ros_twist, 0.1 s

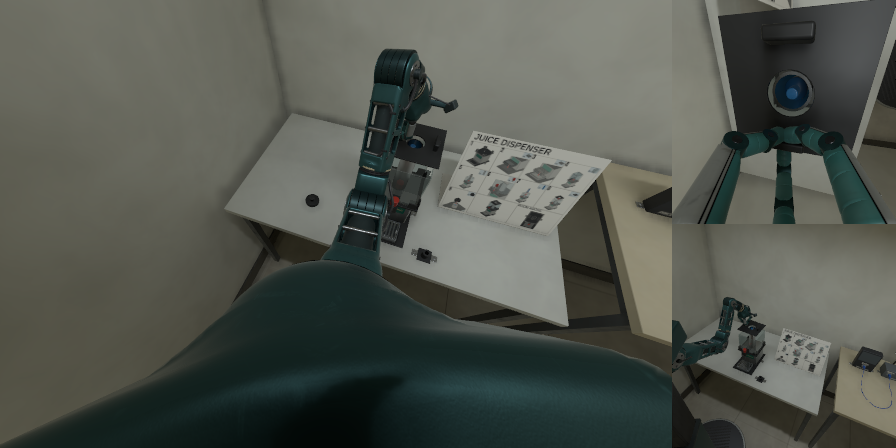R 588 -269 360, 22 -13 -97, -49 84 -22, 5, tips 0 -6 150, 6 3 149, -17 10 151. Base. Camera 94 -10 792, 47 -7 -88, -15 -99 0

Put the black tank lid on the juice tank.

twist: {linear: {x: -0.004, y: -0.008, z: -0.081}, angular: {x: -0.06, y: 0.06, z: 0.00}}
gripper: {position: 0.025}
thumb: {thumb_x: 0.000, thumb_y: 0.000, thumb_z: 0.000}
index: {index_x: 0.000, index_y: 0.000, index_z: 0.000}
middle: {middle_x: 0.000, middle_y: 0.000, middle_z: 0.000}
cmd_vel: {linear: {x: 0.000, y: 0.000}, angular: {z: 0.00}}
